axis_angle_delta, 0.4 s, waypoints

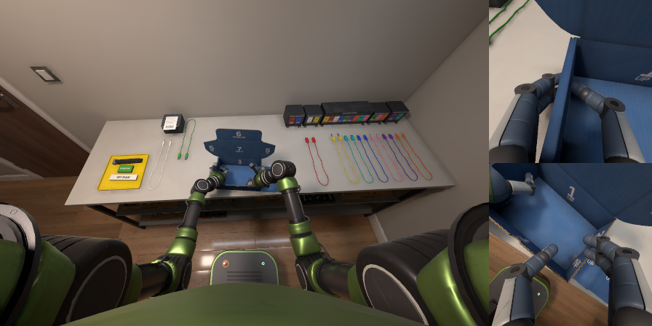R 510 -49 915, 55 21 -81, 64 -73 24, 38, tips 0 -28 146, 12 27 147, -12 27 147. L 607 143 831, 83 6 -56, 4 -100 -4, 3, tips 0 7 142, 12 -13 147, -12 -13 146. Base. Head 0 58. Camera 101 0 1696, 53 0 -85, 0 -100 0

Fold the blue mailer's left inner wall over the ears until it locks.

right position: -2.5 1.5 0.0; rotation: -0.38 0.03 0.92 19.2; gripper: 3.9; thumb: 0.0 0.0 0.0; index: 0.0 -0.1 0.0; middle: 0.0 0.1 0.0
left position: 0.2 -0.2 0.2; rotation: -0.18 -0.87 -0.46 1.4; gripper: 0.0; thumb: 0.0 -1.4 -0.8; index: 0.0 1.8 -0.9; middle: 0.0 1.8 -0.8
base: 0.0 0.0 0.0
head: 0.1 -0.1
